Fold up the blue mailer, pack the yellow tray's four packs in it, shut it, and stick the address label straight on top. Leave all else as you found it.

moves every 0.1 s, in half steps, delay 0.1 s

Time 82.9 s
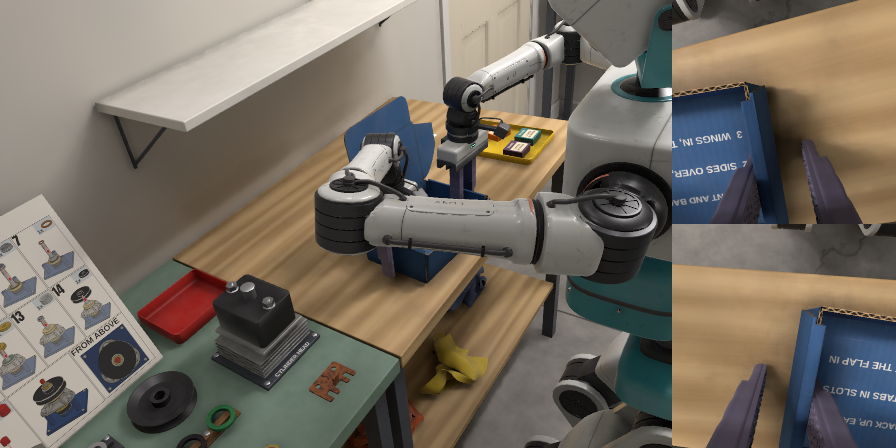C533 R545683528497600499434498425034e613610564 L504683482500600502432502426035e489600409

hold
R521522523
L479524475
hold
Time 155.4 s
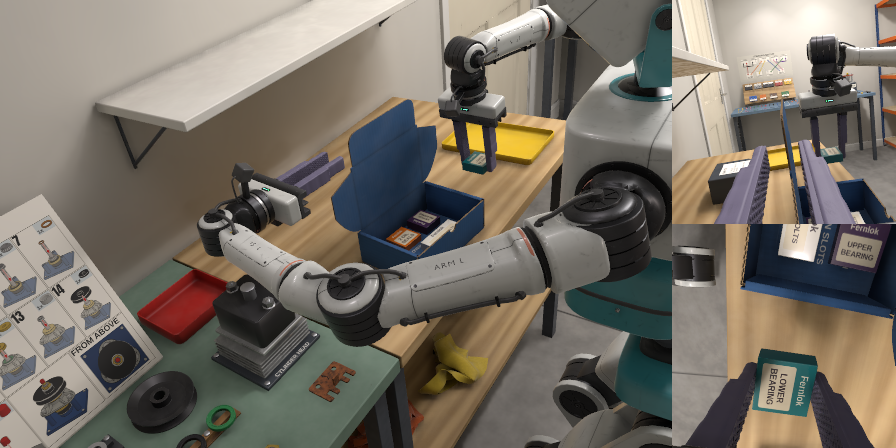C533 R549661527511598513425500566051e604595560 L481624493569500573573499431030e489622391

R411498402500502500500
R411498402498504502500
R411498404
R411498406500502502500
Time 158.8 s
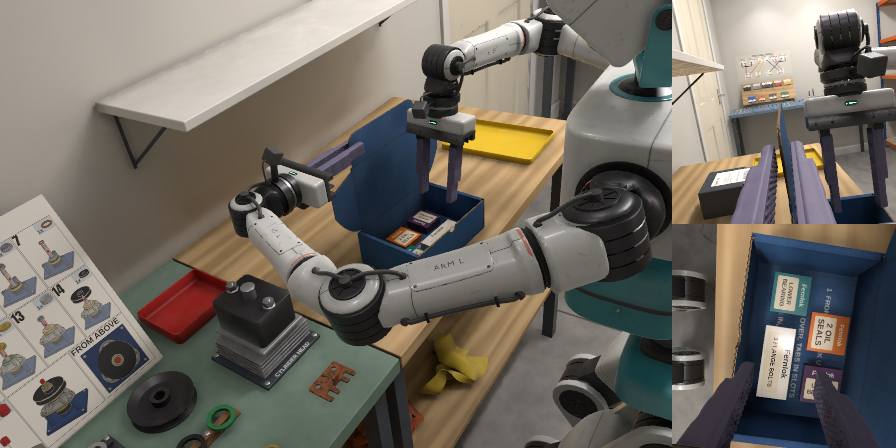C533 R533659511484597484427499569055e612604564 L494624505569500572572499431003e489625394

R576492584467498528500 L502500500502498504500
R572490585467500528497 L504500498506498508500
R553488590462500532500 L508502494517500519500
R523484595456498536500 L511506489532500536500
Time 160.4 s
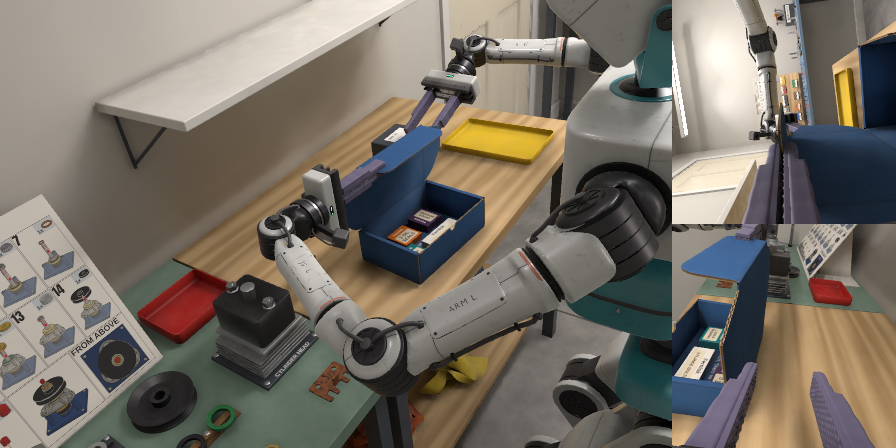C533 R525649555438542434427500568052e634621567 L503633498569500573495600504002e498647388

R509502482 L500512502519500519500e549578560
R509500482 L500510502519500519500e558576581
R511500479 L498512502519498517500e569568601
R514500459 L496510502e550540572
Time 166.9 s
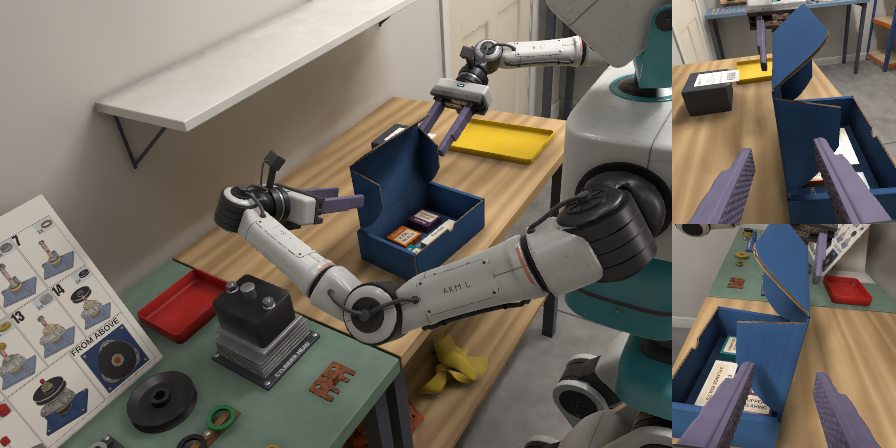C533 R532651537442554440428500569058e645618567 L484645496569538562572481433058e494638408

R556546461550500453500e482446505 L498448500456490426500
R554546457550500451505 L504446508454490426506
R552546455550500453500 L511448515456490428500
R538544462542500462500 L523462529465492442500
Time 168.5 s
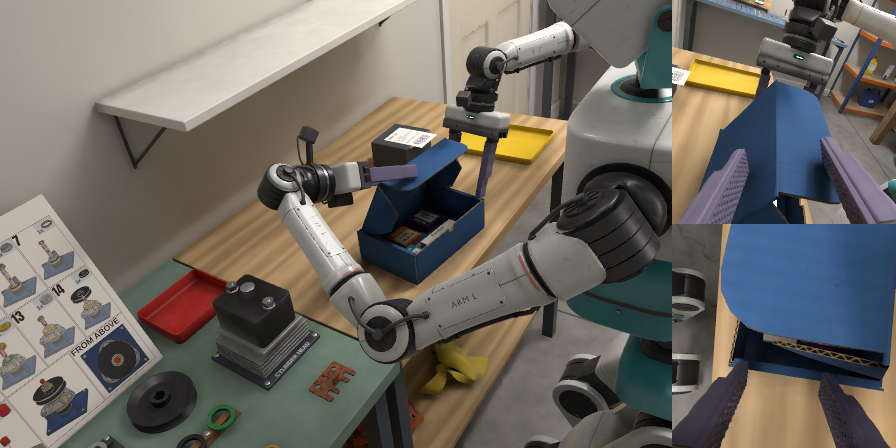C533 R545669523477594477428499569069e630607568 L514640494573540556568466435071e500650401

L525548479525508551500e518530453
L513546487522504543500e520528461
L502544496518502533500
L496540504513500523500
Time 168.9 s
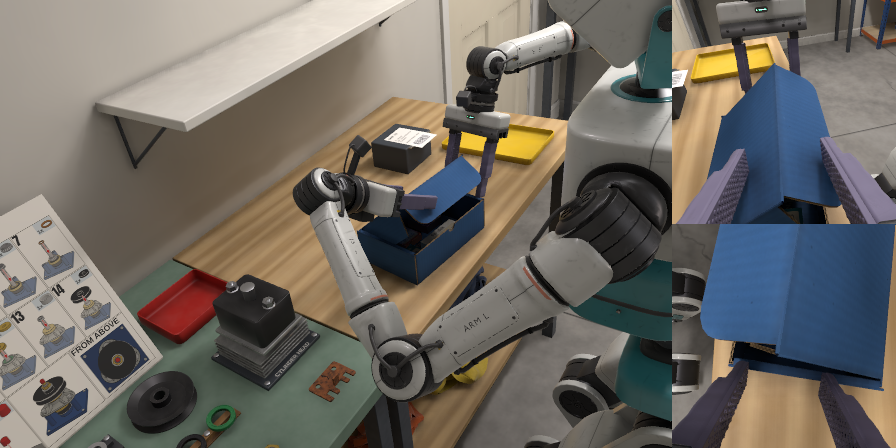C533 R545669523477594477428499569069e630607568 L518650490559552562572502430071e504656391

L490534508509500514500
L489528511506500506500
L487524511502500504500
L489522511504500504500
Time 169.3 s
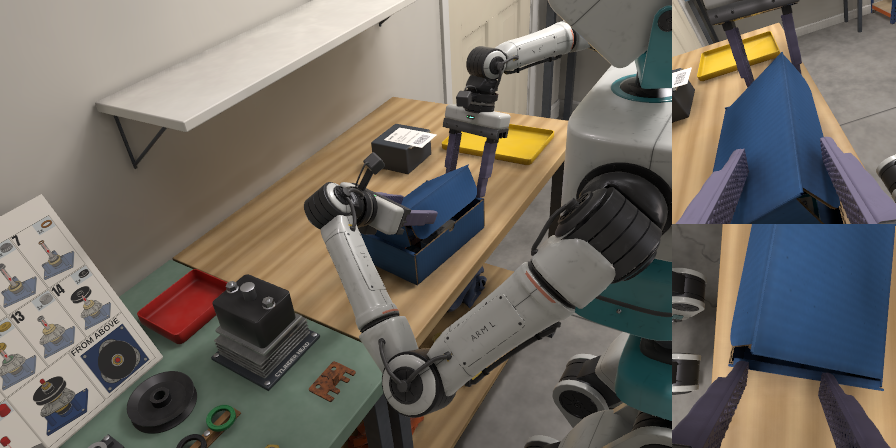C533 R545669523477594477428499569069e630607568 L517656491555552565571512430071e506659389

L494522506508498510500
L498520502508498510497
L498516500504500506509
L498514502500500500500
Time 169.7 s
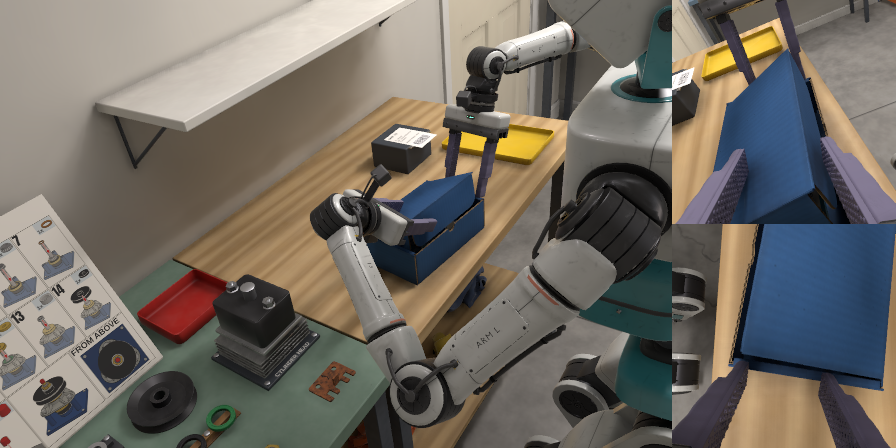C533 R545669523477594477428499569069e630607568 L517660491552552568570521431071e509661385

L498514502496498496500
L502514498490498491514
L510514492483500485500
L513514487483500483506
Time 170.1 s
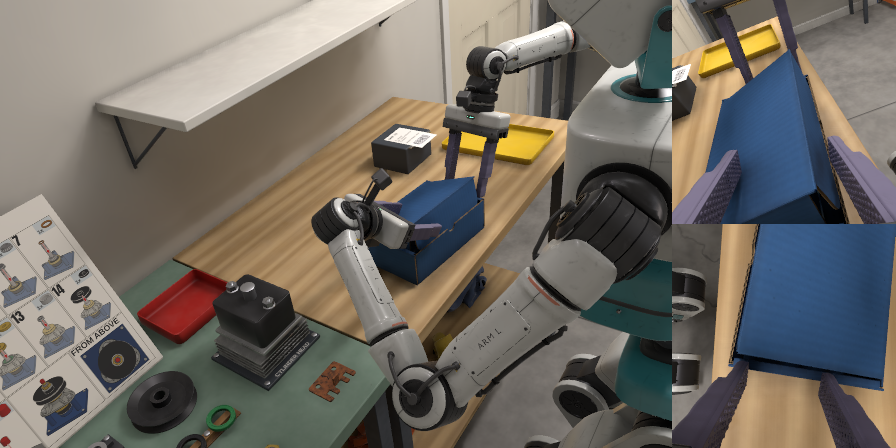C533 R545669523477594477428499569069e630607568 L518662490554552566571514431085e508661385

L513518487487500487500
L508522492492500492500
L504520498494500494500
L500522500
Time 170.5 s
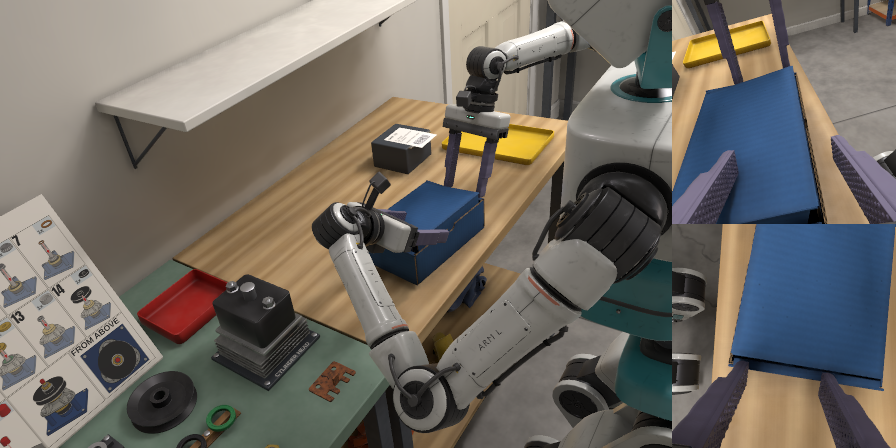C533 R545669523477594477428499569069e630607568 L520665488557553563572506430091e509662384

L500526502
L498524502498500498500
L498518500
hold
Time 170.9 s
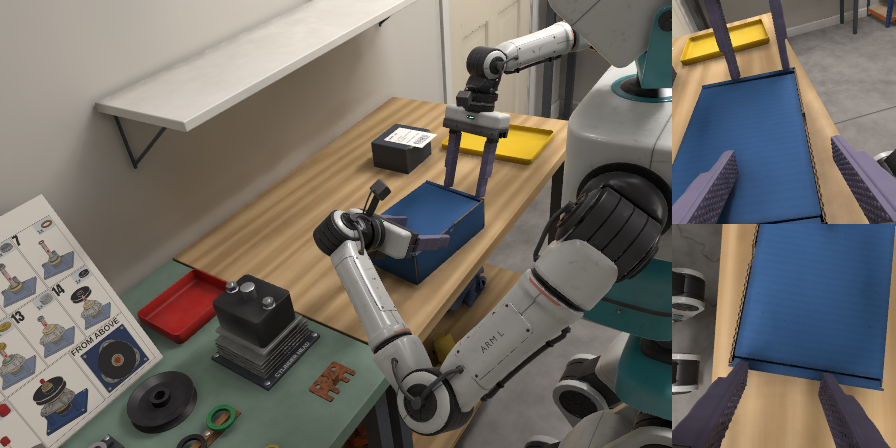C533 R545669523477594477428499569069e630607568 L520667488557552564572506430091e510663383

hold
R504508504502500496497 L498498500
R506490510504500498488 L494478500490500498488
R506470534512502505500 L480456509486500503500
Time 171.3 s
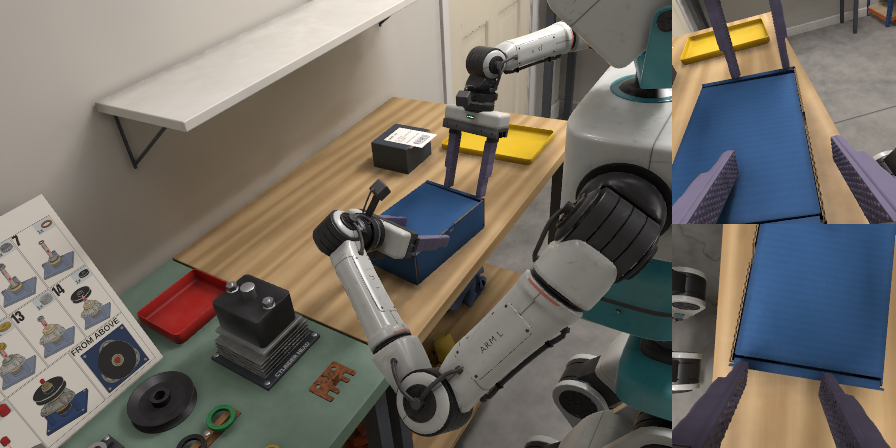C533 R546669524478595478428499569069e630606568 L519666488557553562572504430091e509662384

R505454560525502515480 L463448516483500511470
R500472590537502524500 L445460523477502517500e453440568
R496494612548504530493 L435474525473502519489
R496502622552504533500 L443480523477500519500
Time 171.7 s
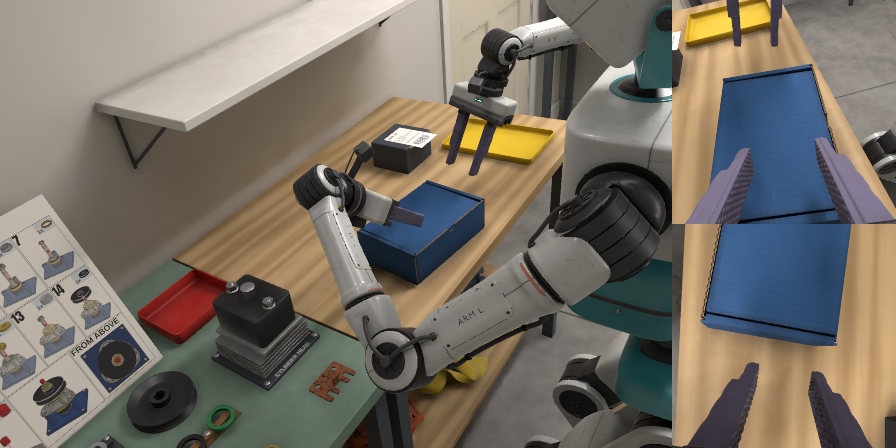C533 R546662543462592504432469567042e642604568 L508657493551569551570501429050e499649399

R496500620554504533492 L457486516483498515500
R496496618554504533500 L476492509490498508500
R495496610550504532500
R497498568531502520500
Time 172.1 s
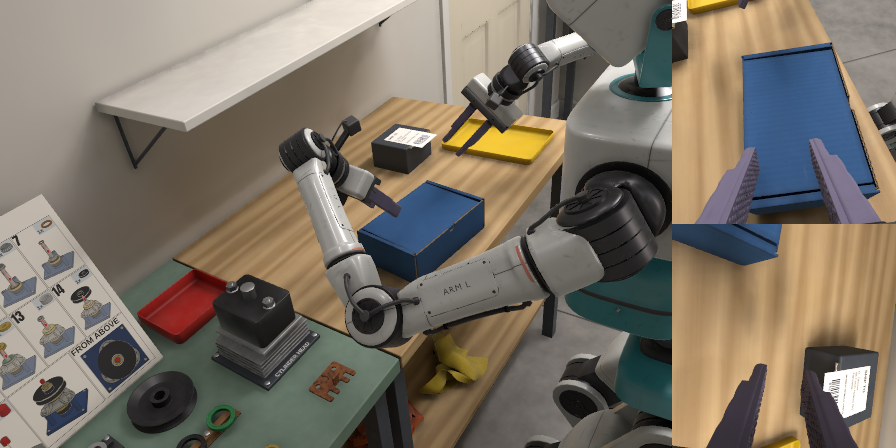C533 R546662569442572539446431548034e656609566 L502655495545577545571500430050e496642405

Re514522495
Re502530498
Re500530498
R500500500e502526498 L500500500
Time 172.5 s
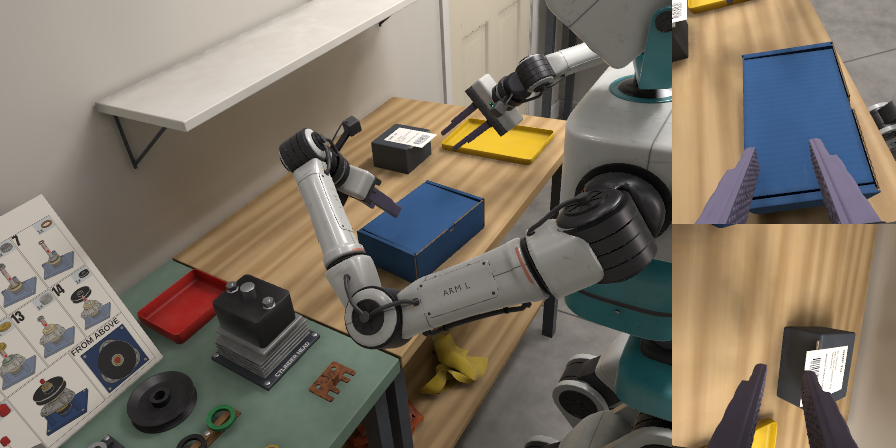C533 R546662571440568542449427545034e658614565 L502655495545577546571500430050e496642405

Re502526498
Re498532496
Re498530496
Re502526496
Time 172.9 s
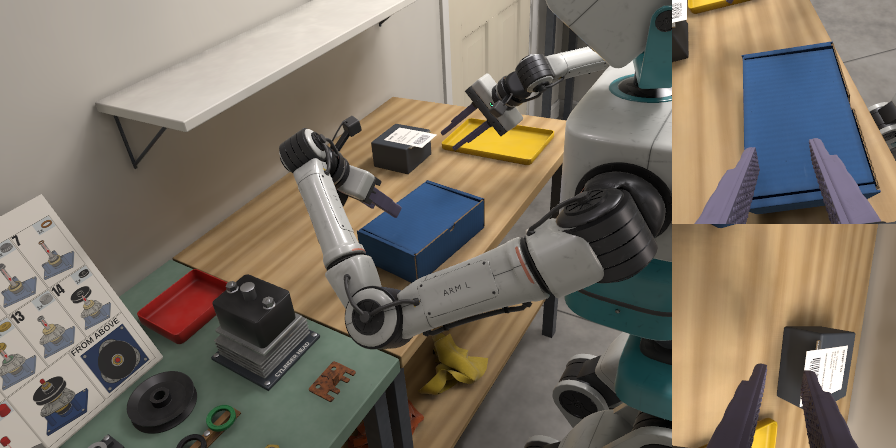C533 R546662571440568542449427545034e658621564 L502655495545577546571500430050e496642405

Re500532494
Re500534494
Re496538492
R497502510504500504496e499540488
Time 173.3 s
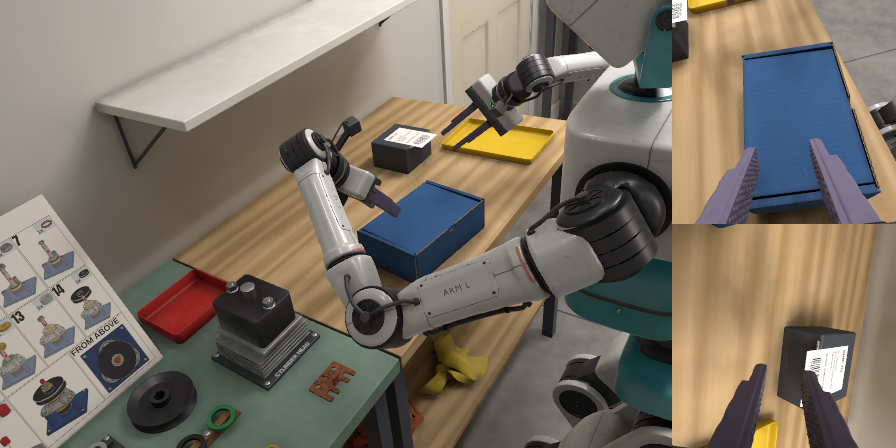C533 R546662571440568542449427545034e658628563 L502655495545577546571500430050e496642405

R484512541517502513500e513530487
R473522565527502523500
R471526554523500521500
R475524529515500513500e499544484
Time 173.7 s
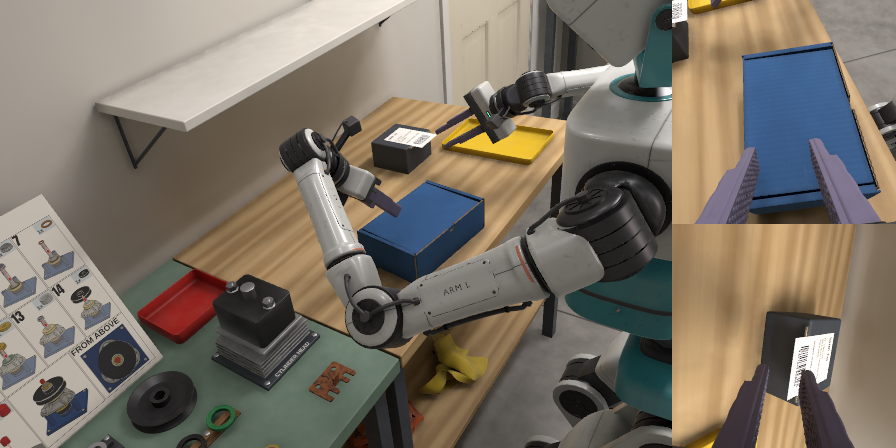C533 R541666582433553551459415533030e660634560 L502655495545577546571500430050e496642404

R487514513e495542484
hold
hold
hold
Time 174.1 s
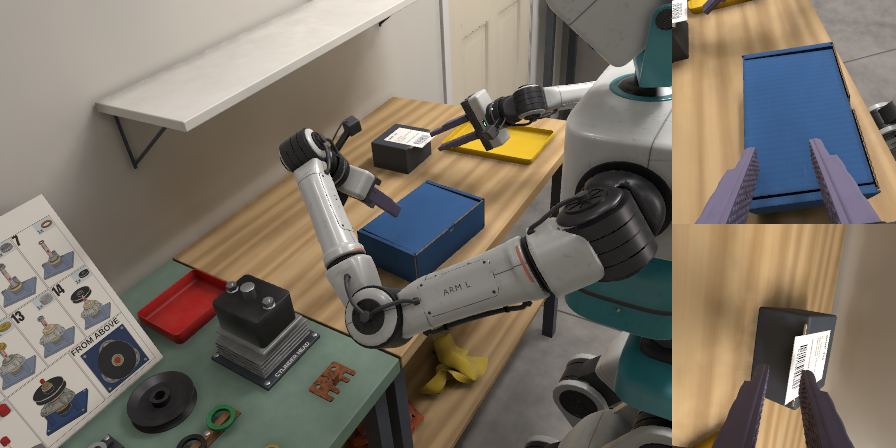C533 R539668584432550553461413531030e660639558 L502655495545577546571500430050e496642404

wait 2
L502498498
L504496498
L502498498
hold
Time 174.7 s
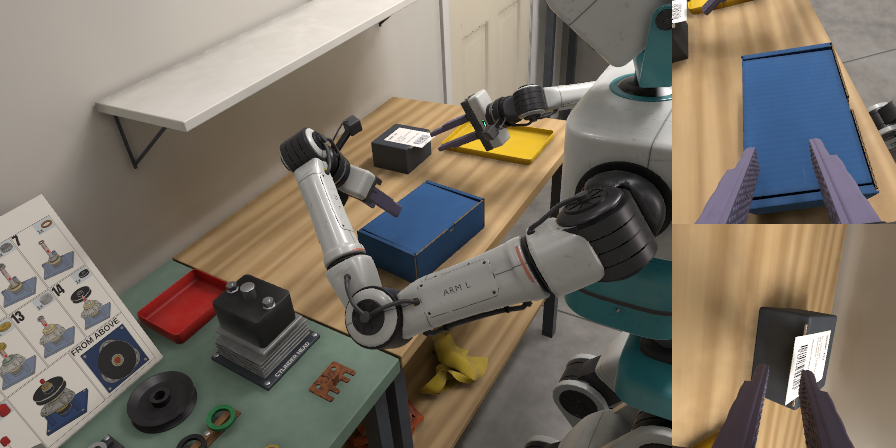C533 R539668583432550553461413531030e660639558 L503654495545577546571500430050e496642404

hold
R498500502
R488500509
R479502515
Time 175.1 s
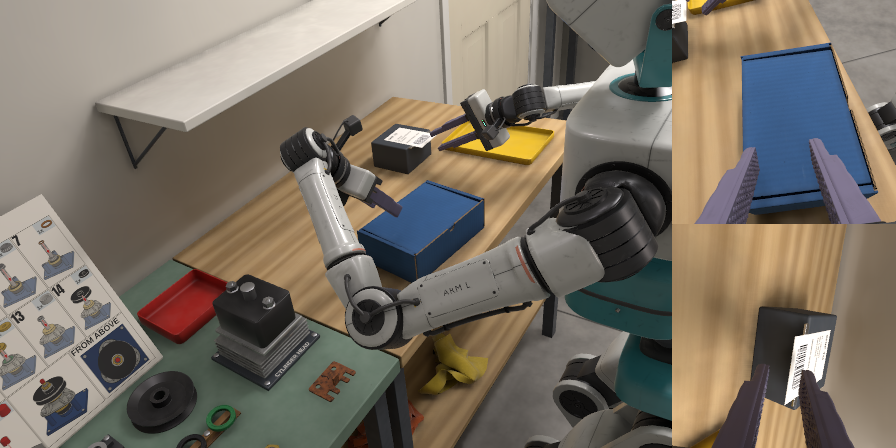C533 R538667584432550553461413531030e659640558 L503654495545577546571500430050e496642404

R473500517
R471498521
R473496519
R479494515500500502470
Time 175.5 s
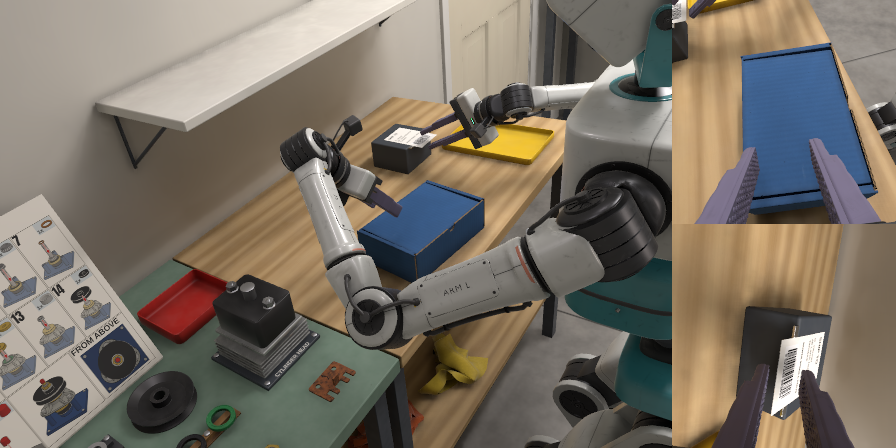C533 R532667589432550553461414531030e653642559 L503654495545577546571500430050e496642404

R490496508
hold
R496498502502500500500
hold
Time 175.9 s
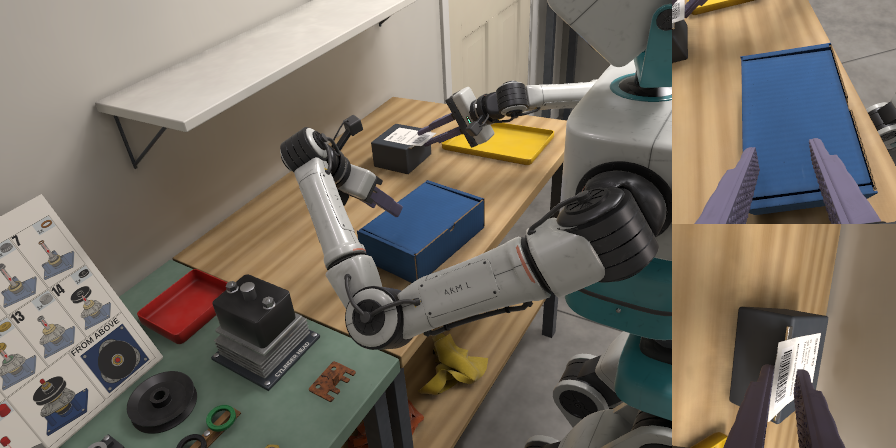C533 R531666590431550553461413531000e652642559 L503654495545577546571500430050e496642404

R498502500
R502502498 L500500500500500500497
R512492491
R521480483498500498500
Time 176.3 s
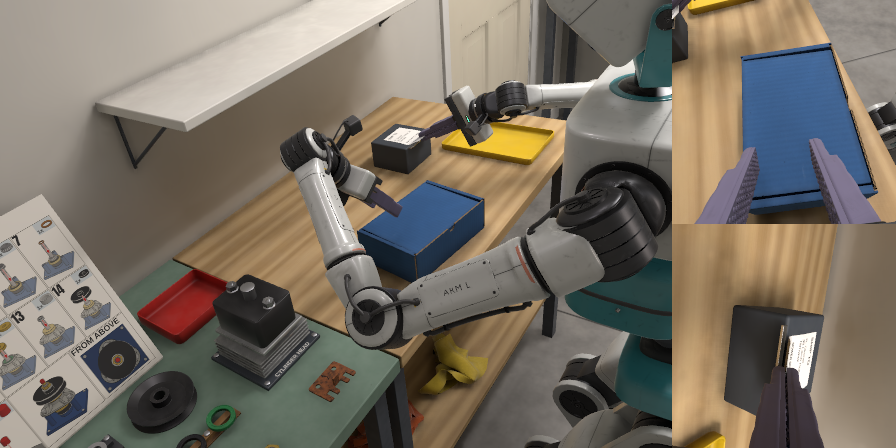C533 R532666589431550553461413531000e652642559 L502655495545577546571500430050e496642404

R533462476498500496500 L502498500500502500500
R537456474496500494500 L502500500500502500497
R529438475491500488500 L500500500
R520428467487500485500 L500500500500500500497
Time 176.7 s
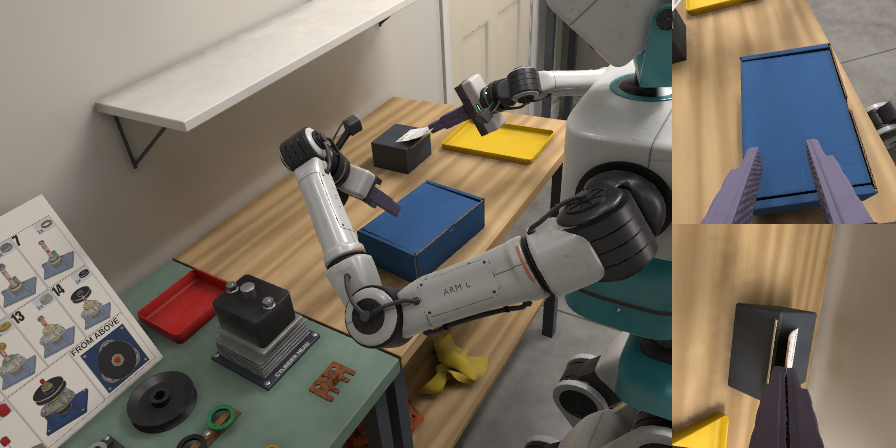C533 R539655584434555551457416534000e655635561 L503654495546577545570500429044e496642404

R503444436489502487500
R485466405494504490500 L500500500
R472482389496506494500
R470490385498506496500e382508494 L498500500500500500496
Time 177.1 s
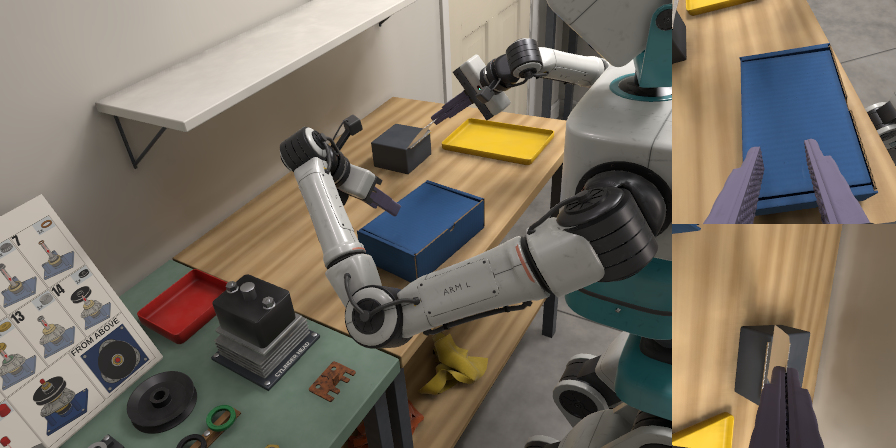C533 R536646565440563549452422540000e637637563 L503654495546577545570500429041e496642405

R470494383498506498500e384476496 L500500500
R470496387498506498500e384450494
R471498391498506498500e385442484
R473500395498504498500e388440469 L500498500500500500495
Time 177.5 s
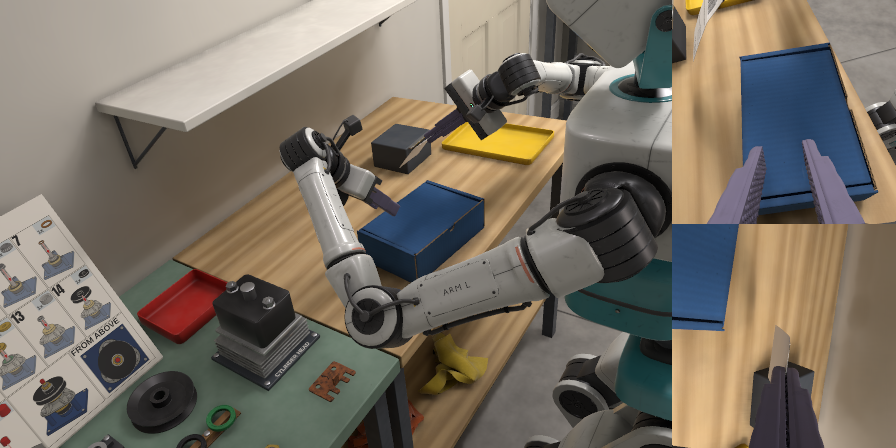C533 R529645540443564552453423543000e611628561 L503654495546577545570500429037e496642405

R475504397496504496500e394442459
R475506401496504496500e401440451
R475506405498504498500e411434446
R478506413498504498500e423436442 L500500500500500500496
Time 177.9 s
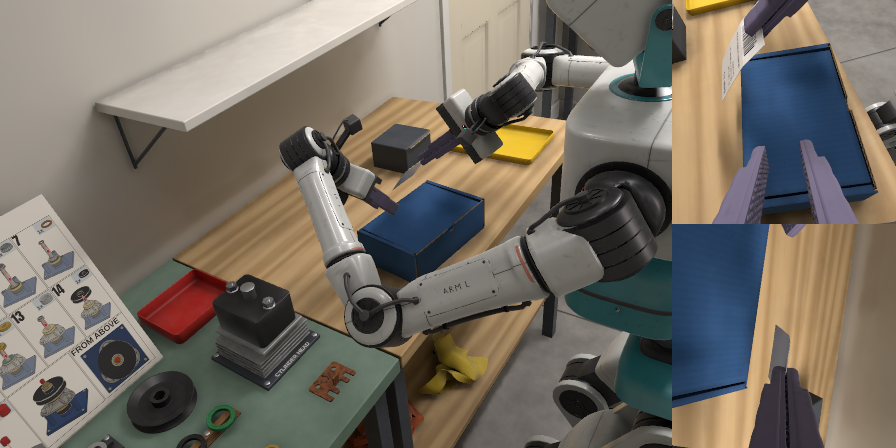C533 R523647515446565553453424546000e588614551 L503654495546577545570500429028e496642405

R482504429496504498500e441454447
R485502447e462472460
R493502472e481486479 L500502502e500496498
Le500504502
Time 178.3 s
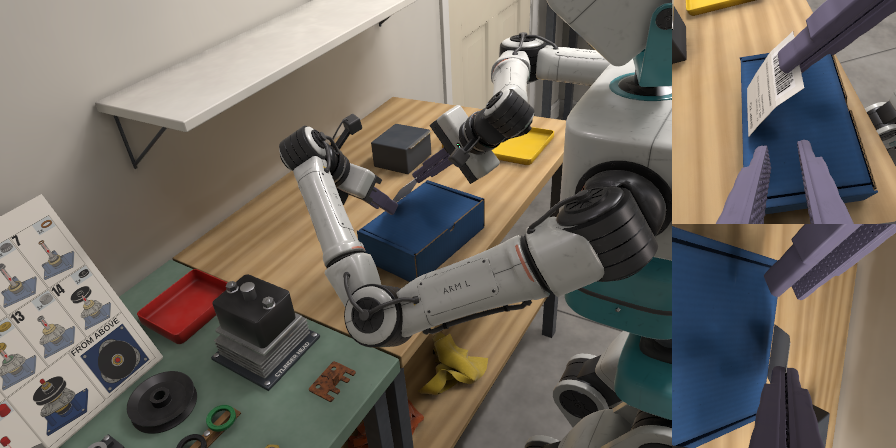C533 R520647506447566553453425547000e579607541 L503654495546577545570500429028e496641405

R500500500
hold
hold
L500500500500502500500
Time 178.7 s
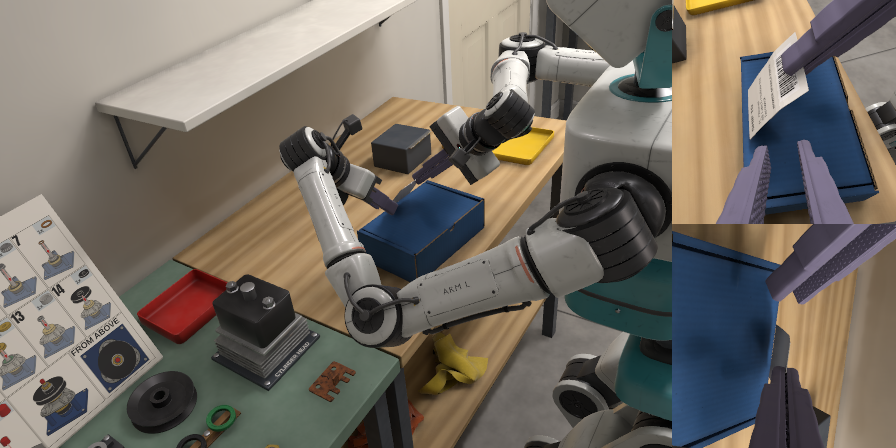C533 R520647506447567553453425548000e579607542 L503654495546577545570500429028e496642405

R504510498e500496500 L504500504500500500500
R512526491e498486496 L511502511
R519536485e494486490 L519506521
R523540479e489492487 L530510533
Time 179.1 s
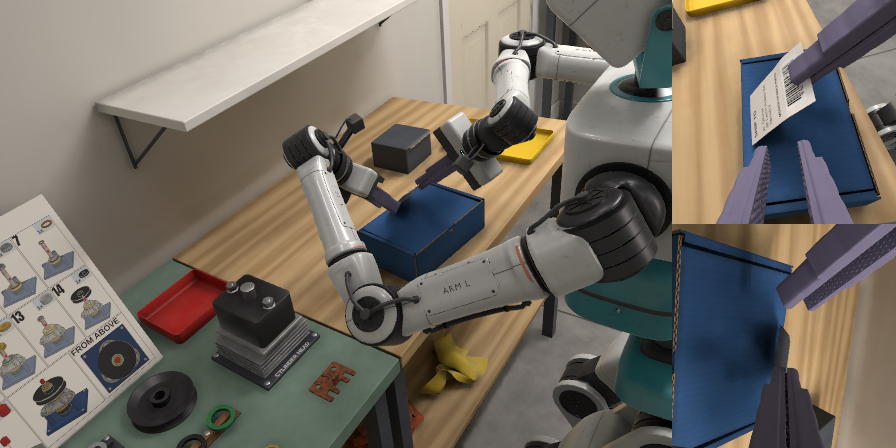C533 R522652504447566553453425547000e578605541 L505655497546577545570500429028e496642407

R523542477e487488483 L540512542
R519542481e487488481 L546516548
R513538487e489486483 L544522546
R508534494e493480488 L538528540
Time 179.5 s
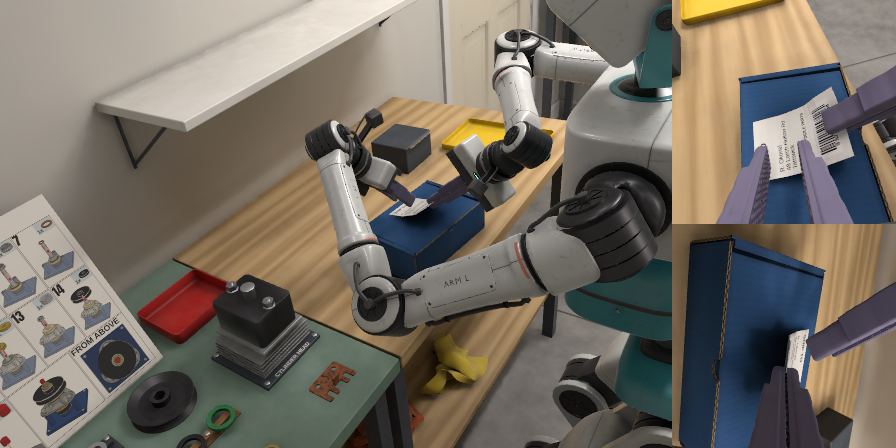C533 R527661500447566553454425547000e575603537 L515659507546577545570500429028e499644414

R504526496e496480492 L527536529
Re498480494 L513540513
Re500478496 L504536504
L500534500
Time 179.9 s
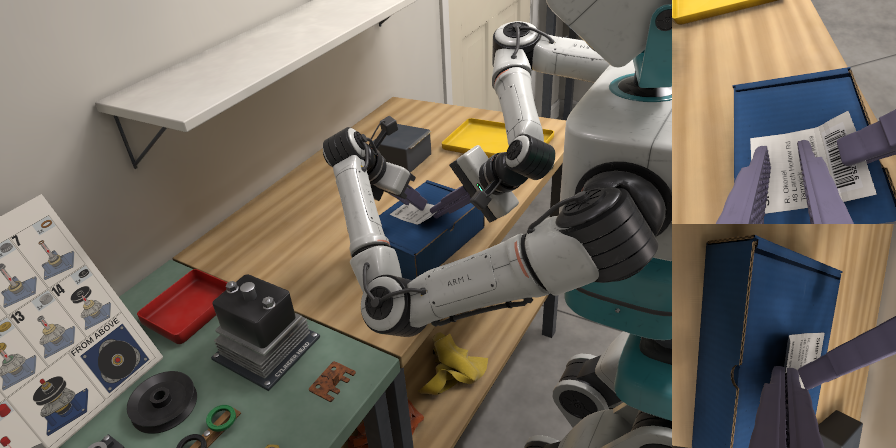C533 R527664500447567553453425548000e574598535 L519666511546577545570500429028e502648415

R500496500500500500516e500480494 L498524500
R500490500e500474490 L498526500
R500488500e502472494
Re502474494
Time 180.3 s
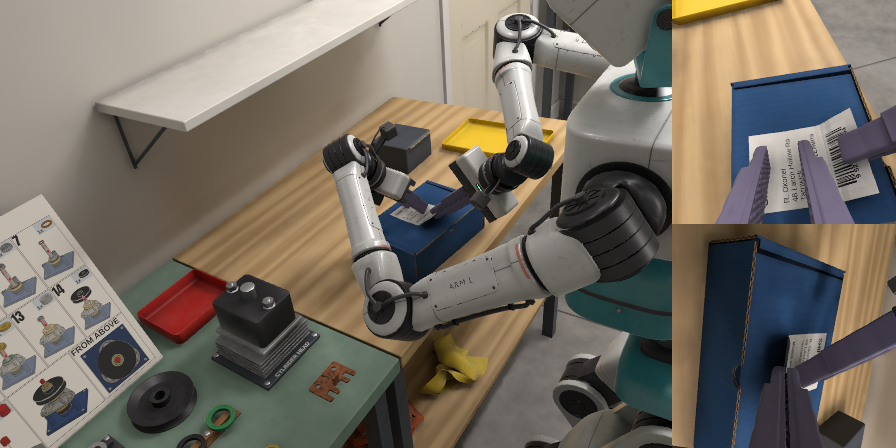C533 R527664500447567553453426548016e575594534 L519667511547575546570500429029e502649414

R508488492498500498500e502472490
R511486489494500492500e508462494
R517480483489500489500e512462499
R521474479485500485500e517476513
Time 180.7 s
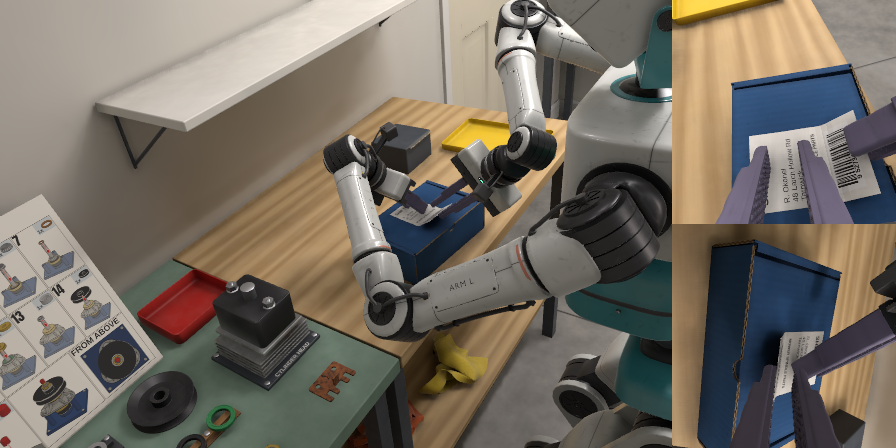C533 R530660497450571550450430551016e576586533 L518667511546575546570501429028e502649414

R530474497481500481507e534484536 L500514500
R542476530481500481500 L500496500
R555474555481500479519 L508478492
R568468571477500475500 L521464481
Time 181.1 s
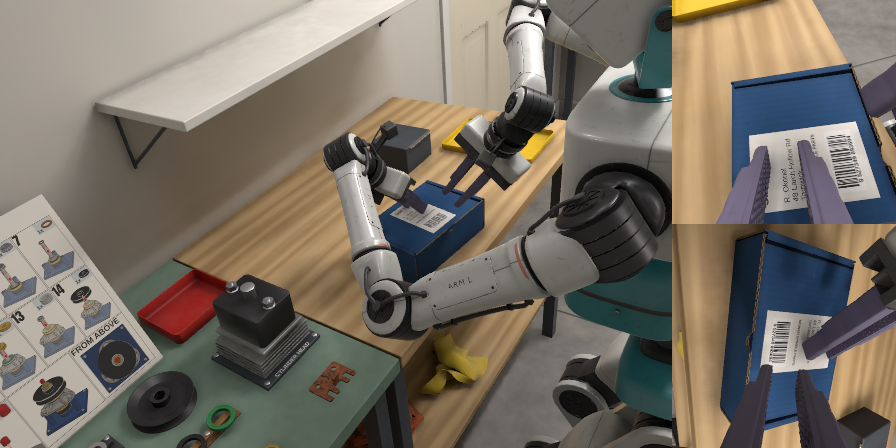C533 R539654502462584538441446560035e589584546 L519665511546576545570500429028e501648415

R574466574475500475509 L529470471
R572468571477500475500 L532490468
R561472561481500477506 L525510475
R549478550485500483500 L511528487
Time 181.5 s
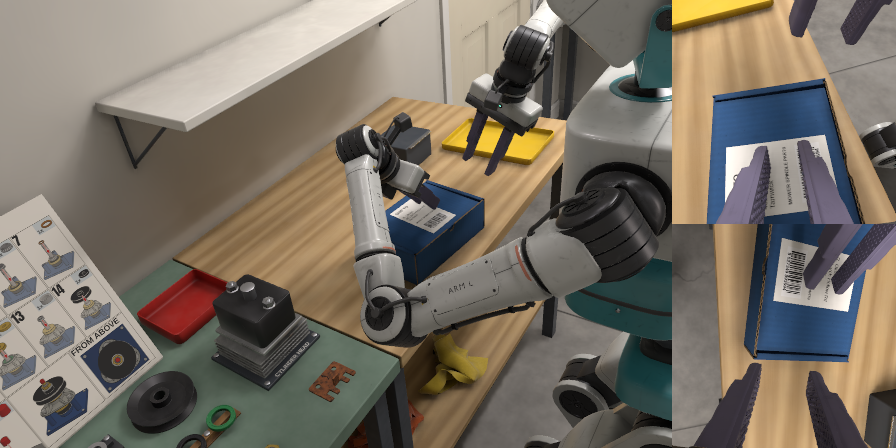C533 R555647517477595521433469567050e616587562 L525662504545577546571500429028e501650410

R532486532491500488500 L502536498
R513496513498500494500 L500538500
L498528498
L500524498
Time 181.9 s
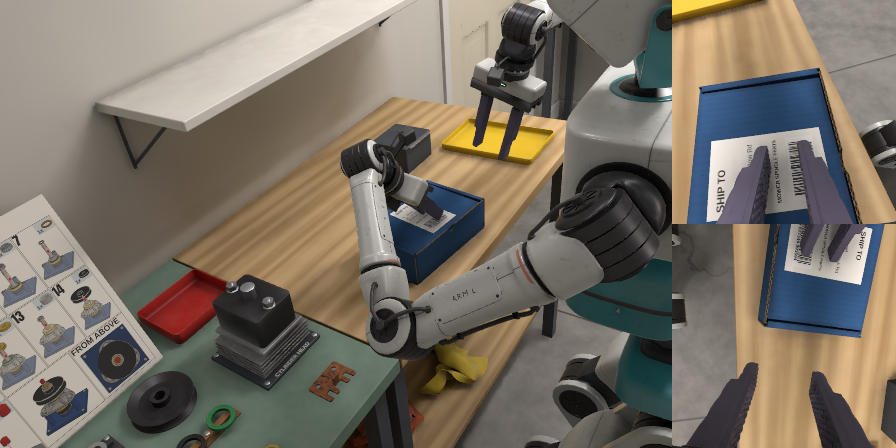C533 R559645520482597517431475568050e622588564 L526667504546576547570501429028e502652407

R498502502
hold
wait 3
R496500504
hold
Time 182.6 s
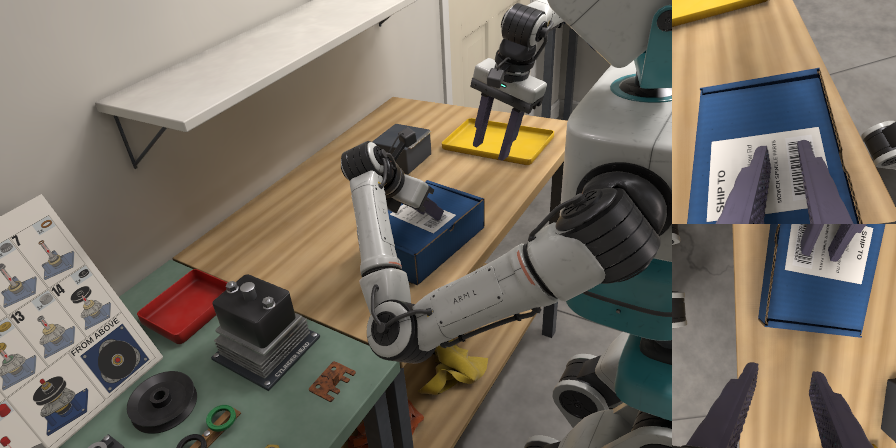C533 R559645520482597517431475568050e622588564 L526667504546575547570502429028e502652407

hold
hold
L500504498
L496482494494500500506
L483452481e488478505
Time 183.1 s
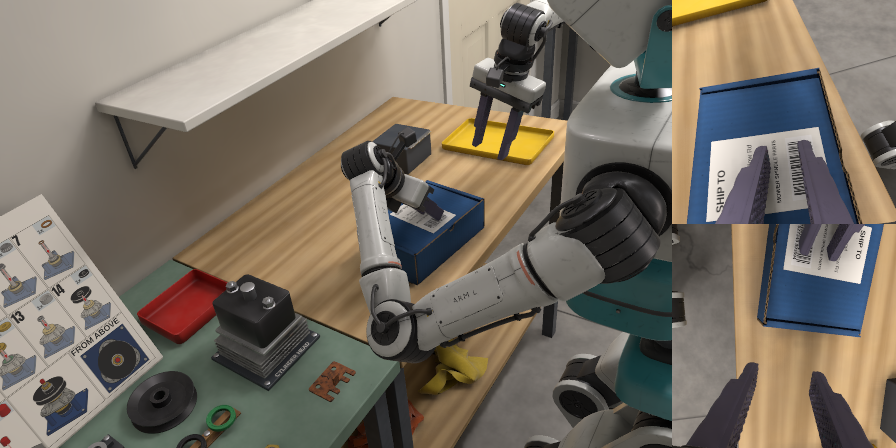C533 R558645521482597517431475568050e622588564 L526667504546576546570501429028e502651408

L468432462498500500517e482472493
L449438438
L434450421500500498517e473466441
L432458419e472456427
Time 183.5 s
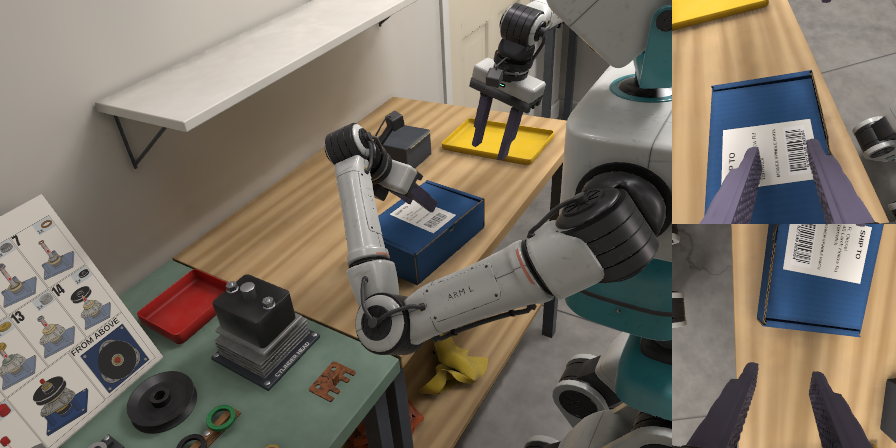C533 R558645521482597517431475568050e622588564 L517654494545577545571500429054e497645401

L440464427500500500505e477452431
L453472442e486464451
L466480458e492474464
L481490479e495482482
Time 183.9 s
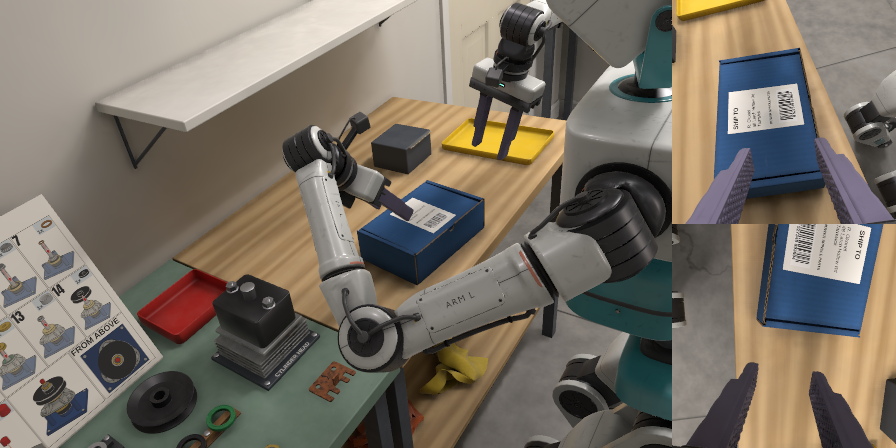C533 R558645521482597517431475568050e622588564 L504646479545576546571500429060e493637388

hold
hold
hold
L500500500
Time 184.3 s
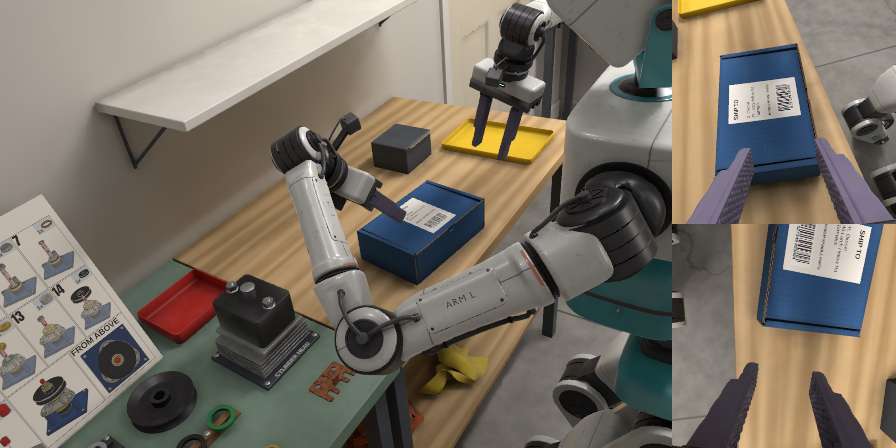C533 R558645521482597517431475568050e622588564 L503645477546576546571500429060e493636388

hold
hold
hold
hold
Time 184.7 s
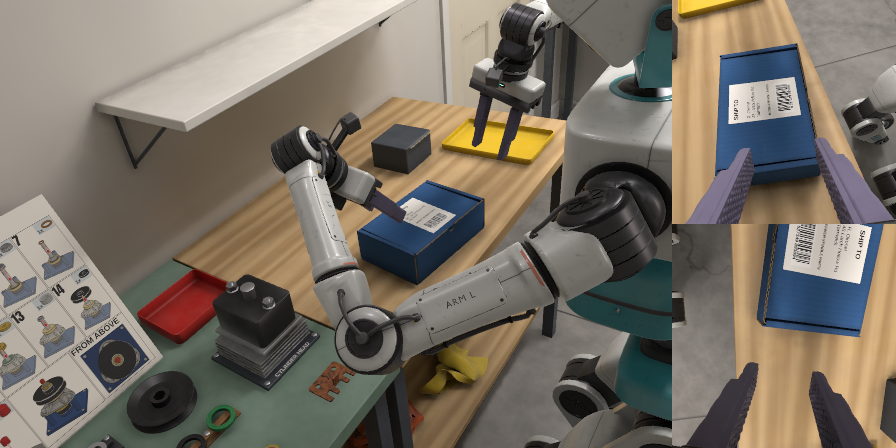C533 R558645521482597517431475568050e622588564 L503645477546576546571500429060e493636388

hold
hold
hold
hold
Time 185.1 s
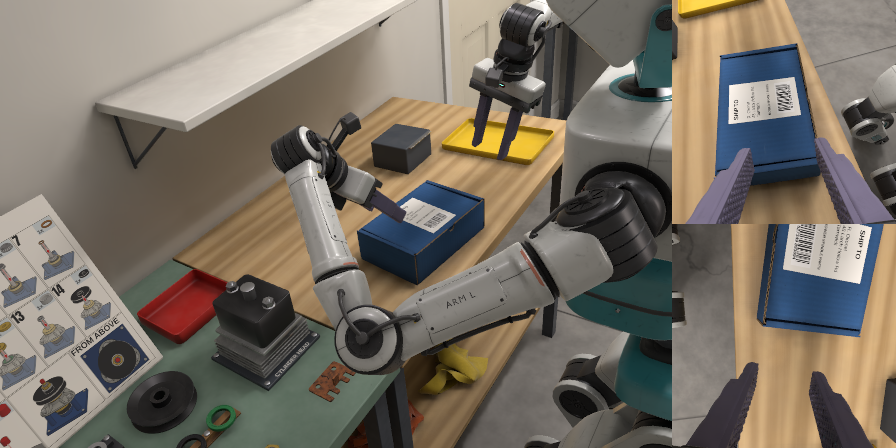C533 R558645521482597517431475568050e622588564 L503645477545576546571500429060e493636388

done
